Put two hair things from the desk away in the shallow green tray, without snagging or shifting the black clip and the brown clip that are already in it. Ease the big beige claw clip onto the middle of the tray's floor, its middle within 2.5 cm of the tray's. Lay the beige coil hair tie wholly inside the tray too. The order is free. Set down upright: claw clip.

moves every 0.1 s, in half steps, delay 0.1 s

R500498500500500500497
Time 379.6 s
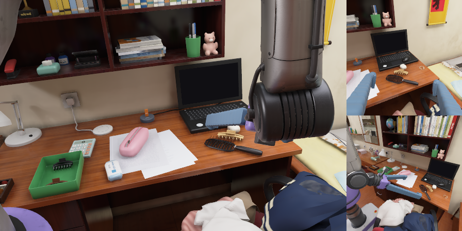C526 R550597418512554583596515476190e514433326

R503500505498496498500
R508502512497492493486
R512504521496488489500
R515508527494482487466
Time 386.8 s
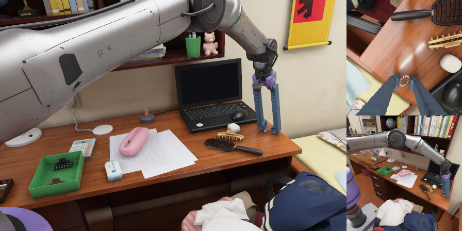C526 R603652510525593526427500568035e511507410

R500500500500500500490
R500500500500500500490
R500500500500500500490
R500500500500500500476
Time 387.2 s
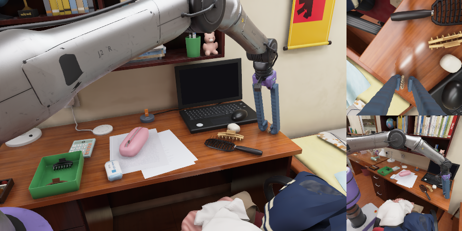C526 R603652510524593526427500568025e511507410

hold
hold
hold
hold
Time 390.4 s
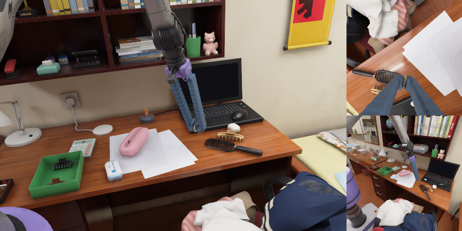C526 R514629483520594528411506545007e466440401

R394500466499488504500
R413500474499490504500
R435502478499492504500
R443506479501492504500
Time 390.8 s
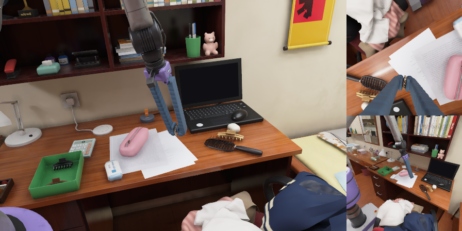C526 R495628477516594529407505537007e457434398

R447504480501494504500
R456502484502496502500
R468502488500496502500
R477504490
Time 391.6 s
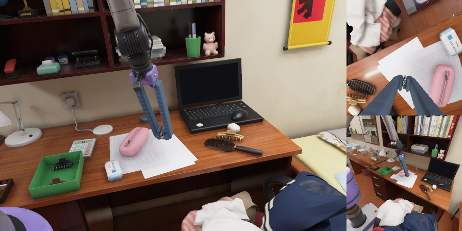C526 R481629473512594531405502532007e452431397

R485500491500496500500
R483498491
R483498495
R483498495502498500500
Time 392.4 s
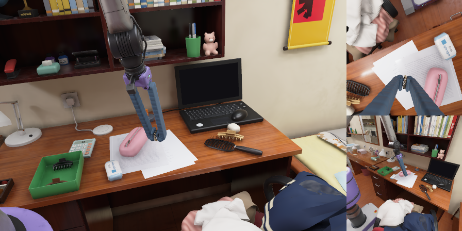C526 R475629471510594532404500529007e450430397

R442498481502492502500
R408496471503488505500
R390498466505486507500
R387502463502484509500
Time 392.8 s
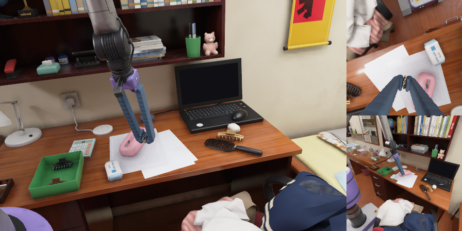C526 R461628467507594534403499523007e444428396

R385504463502484511500
R385502464502484513500
R388502465504482513500
R388502465502482511500
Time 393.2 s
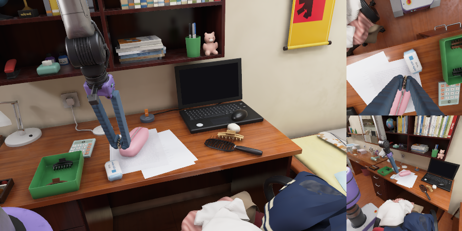C526 R437629460499593537401494512007e435425395

R387500463499480508500
R387500463495478505500
R390500466495478505500
R392500466497478506500
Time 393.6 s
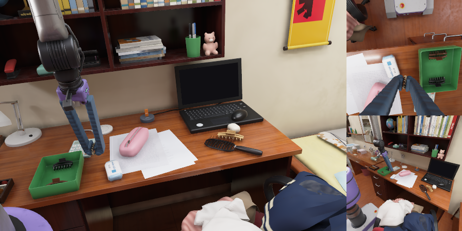C526 R414629453491593535400491498007e423424395

R398502467497478504500
R410504471497480504500
R427510476495484503500
R442516481495486503500
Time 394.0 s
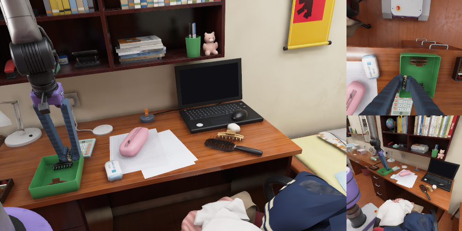C526 R393630447486594532402491484007e410423395

R464518487495490503500
R481518492
hold
hold
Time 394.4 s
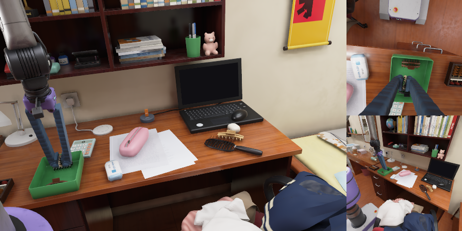C526 R386634444483594528403489479007e405426398

R500496498
hold
R500500500
R504510503
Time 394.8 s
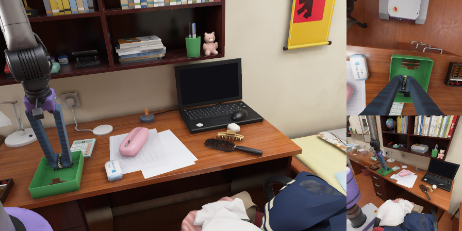C526 R386634444483594528403489479007e406427398

R505524507
R504536509
R503542505
R504538501500500500500
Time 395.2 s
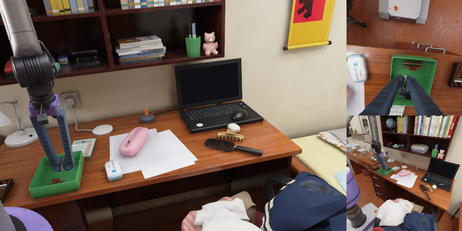C526 R387641446483595528403489479007e406431404

R502532498
R502526498
R500518498
R500510498
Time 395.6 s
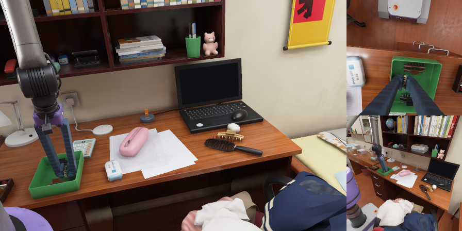C526 R387648446483595528403489479007e406439411

R500504498
hold
hold
R500496500500500500510
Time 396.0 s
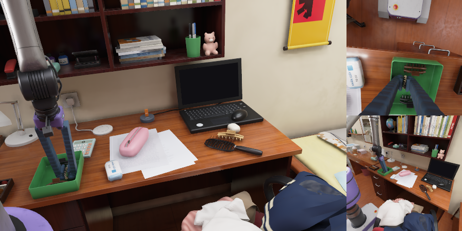C526 R387649446483594528403489479007e405441413

R500496500500500500507
hold
R500498498
hold
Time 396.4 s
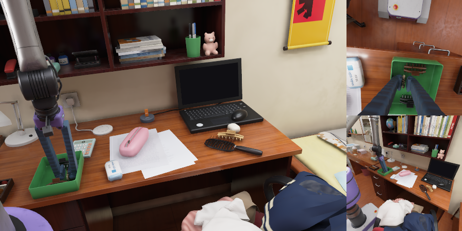C526 R387649446483595528403489479014e405441413

R502492498
R502484498
R504472499
R506464501
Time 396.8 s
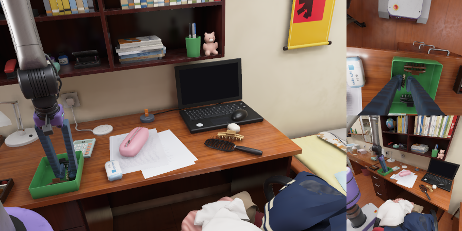C526 R387647446483594528403489479014e406440412

R508458499
R506454499
R502448498
R498444500
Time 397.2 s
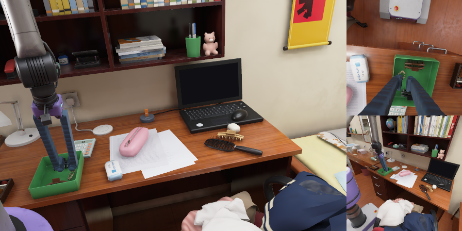C526 R389638446483594528403489479014e408432404

R496456499
R498478498
hold
hold
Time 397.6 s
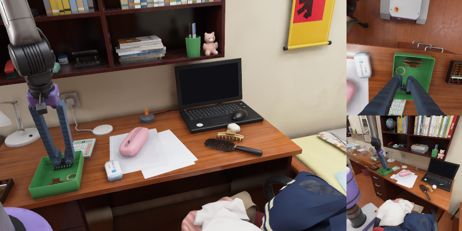C526 R388632446483594528403489479014e408425396

R504496499
R521488506503496496500
R544482516505494495500
R567484523505492493500
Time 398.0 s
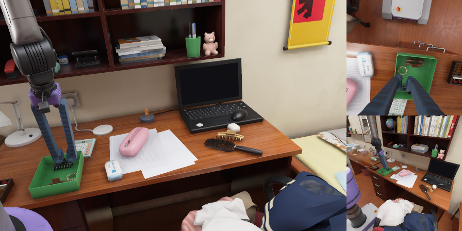C526 R391631447484594529403491477014e409424396

R582490527506492489500
R593494534505490487500
R599494537505490485505
R605494538505490485500
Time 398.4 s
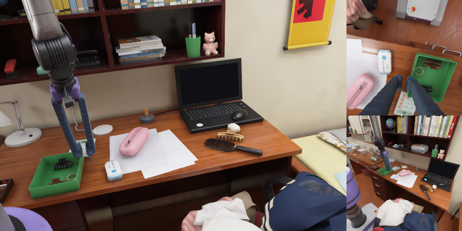C526 R409629454488594531405498470014e419424395

R605494538505490483510
R605494540503488482500
R605494540501488482507
R605492540502486480500
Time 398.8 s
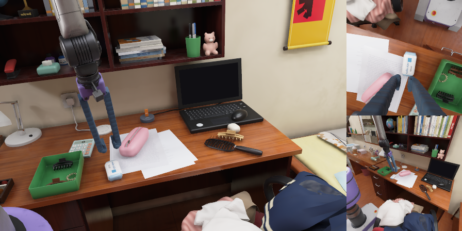C526 R431630461495594532408508461029e430425396

R605490540500486480506
R604490542498486479500
R608490542497486481505
R608488542495484481500
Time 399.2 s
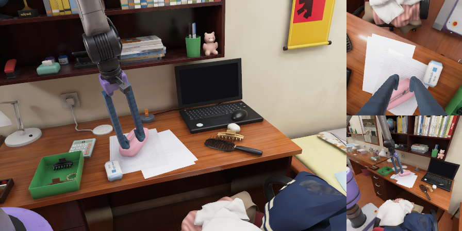C526 R453631469503595531415519451042e439428398

R610484543493484480503
R602482541493486482500
R590482539491486484500
R591484537491486484500
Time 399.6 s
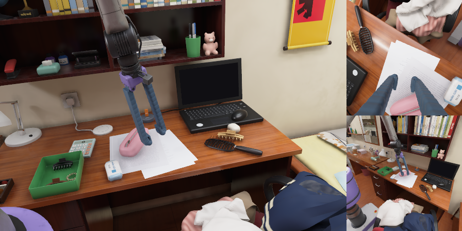C526 R474631476512595528424527440046e446432400

R599488539489484484500
R605492538487482483500
R607492538485484483500
R605494538483484483500
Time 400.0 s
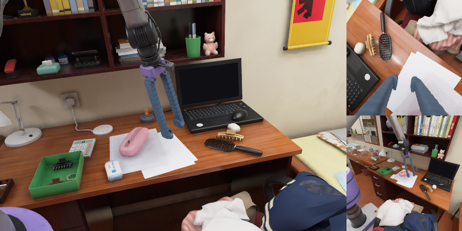C526 R495629484518596520435527428046e453437404

R605496536483484483500
R606498534483484483500
R604496533481486484500
R603496535480486486500
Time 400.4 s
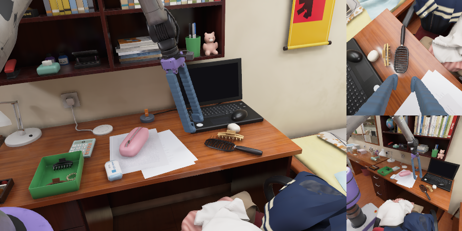C526 R517629491525597509447521418046e460448411

R605500538480486488500
R600502533482486489500
R590508529483490491500
R579514523485492491500
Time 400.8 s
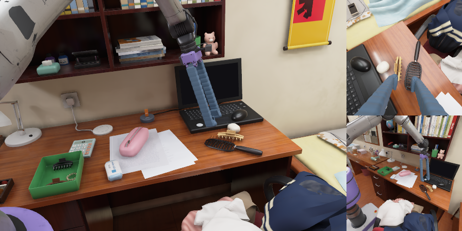C526 R538629499529596496457509410046e469466420

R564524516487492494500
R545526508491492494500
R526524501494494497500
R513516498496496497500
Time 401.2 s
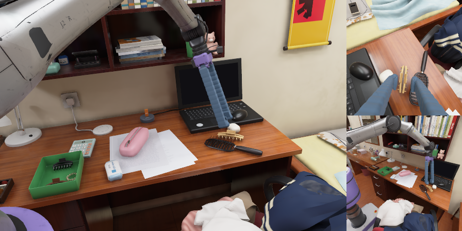C526 R551635502531594488462501408046e475485427

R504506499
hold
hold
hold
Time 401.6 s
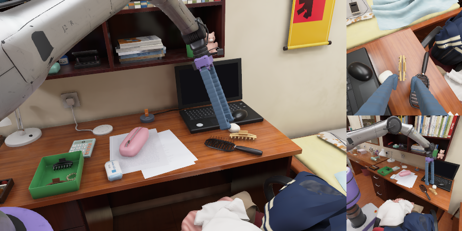C526 R552636502532594487463500407046e476488428

hold
R521500496500496500495
R542500493500490500500
R555504490500488500500
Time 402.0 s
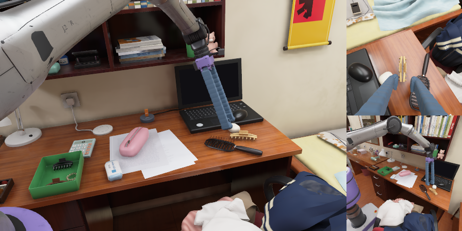C526 R554637501532594488465500406040e476488427

R557504488500486498500
R550512491502488498500
R542520492502492500500
R528524493
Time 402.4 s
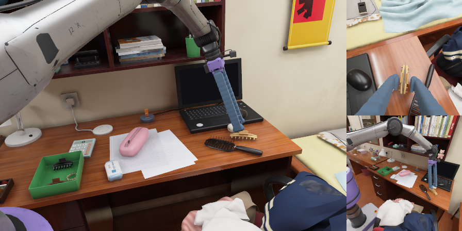C526 R566639499533594491473500404041e482490425

R515528497
R509522498
R509516496500500498500
R505508495
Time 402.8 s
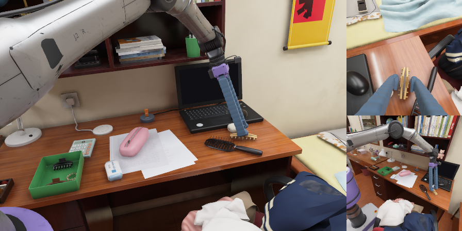C526 R569645499533594491474500403041e486495425

R502504498
hold
hold
R500496498500500500486
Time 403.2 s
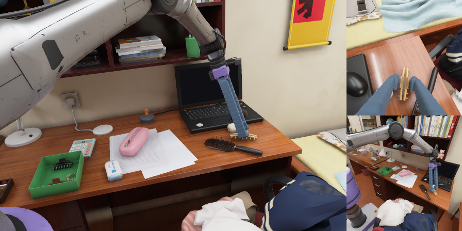C526 R569647499533594491474500403041e486497425

hold
hold
hold
hold
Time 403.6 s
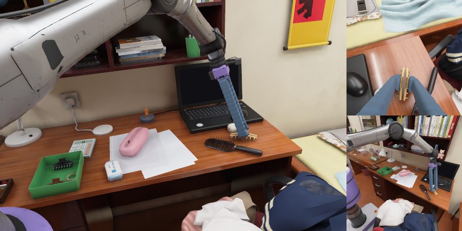C526 R569646499533594491474500403028e486497425

hold
R500496498
R500488498
R500476498
R500458498
R500448498
